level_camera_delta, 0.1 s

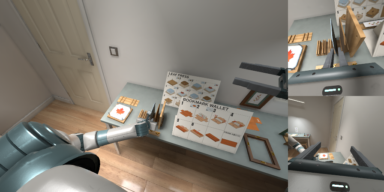R 375 258 393, -78 10 62, 62 -1 78, 128. L 48 751 516, 24 68 69, 95 0 -32, 18. Base. Camera 832, 0 70 72, 100 0 0

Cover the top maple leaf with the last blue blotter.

R500500500 L500500500501500500482 B500500500
